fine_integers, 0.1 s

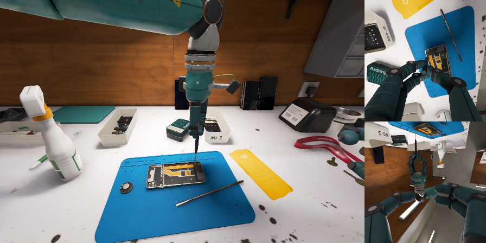R 338 -222 932, 50 87 0, -87 50 -1, 33, tips 0 -26 130, 12 25 131, -12 24 131. L 489 -39 863, 0 0 -100, -97 24 0, 0, tips 0 9 145, 12 -7 147, -12 3 143. Base. Head -1 29. Camera 198 -1 1048, 88 -1 -48, -1 -100 0
33782,-22236,93204,-8207,14110,8116,3343,0,-2597,12968,1152,2467,13113,-1151,2445,13069,48881,-3862,86252,-19341,24711,-28,0,0,861,14524,1152,-739,14694,-1151,259,14343,0,0,0,-102,4975

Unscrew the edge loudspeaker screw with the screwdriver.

33835,-22228,93202,-8205,14109,8116,3367,0,-2563,12999,1152,2476,13104,-1151,2495,13050,48873,-3662,85952,-22543,21923,65,0,0,-354,13988,1152,999,13864,-1151,572,14199,-7,-7,1,-102,4946
